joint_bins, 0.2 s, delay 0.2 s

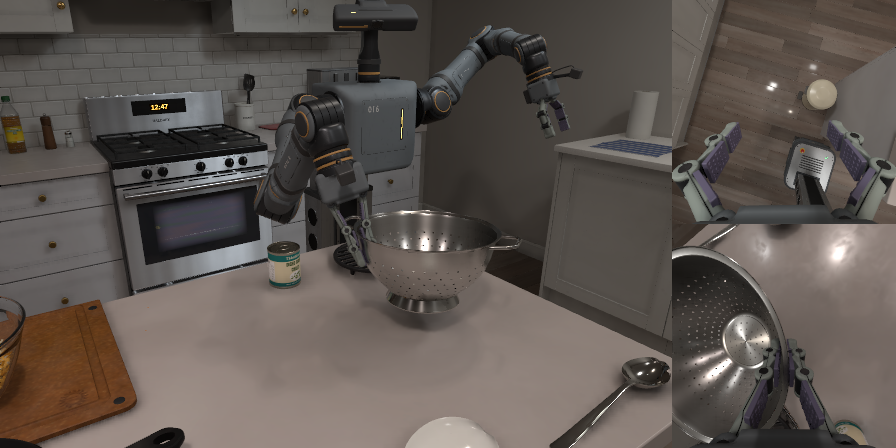R joints 47 37 85 42 -109 -155, 611 -406 144, 41 11 -91, -37 -89 -27, 6. L joints 19 125 130 108 -69 -126, 424 343 239, 40 15 -91, 30 -95 -2, 106. Torso joints 681. Camera 1221 -840 465, -80 50 -34, 53 85 -1

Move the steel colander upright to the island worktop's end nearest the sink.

126 114 127 118 129 121 1 128 128 128 128 128 128 255 128
